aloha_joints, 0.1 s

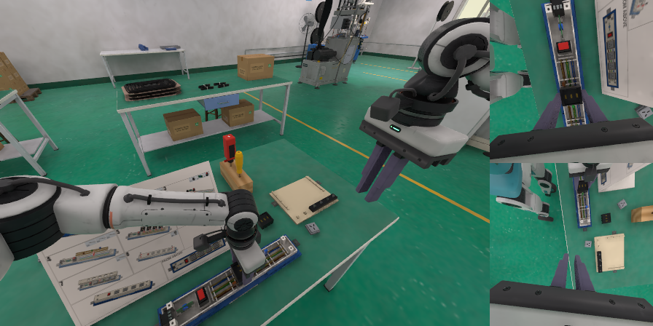R joints 126 75 -103 119 -71 104 -44, 350 -340 1108, 0 0 -100, 100 0 0, 16. L joints 85 0 -106 92 84 -74 19, 364 -63 856, 0 0 -100, 96 27 0, 50. Torso joints 409. Base. Camera 154 -21 1391, 77 -19 -61, -24 -97 0
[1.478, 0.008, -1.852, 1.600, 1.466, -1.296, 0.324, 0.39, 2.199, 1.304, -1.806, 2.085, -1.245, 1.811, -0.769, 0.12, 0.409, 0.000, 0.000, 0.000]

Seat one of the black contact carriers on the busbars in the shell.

[1.470, 0.009, -1.857, 1.598, 1.459, -1.290, 0.326, 0.31, 2.199, 1.304, -1.806, 2.085, -1.245, 1.811, -0.770, 0.12, 0.409, 0.000, 0.000, 0.000]
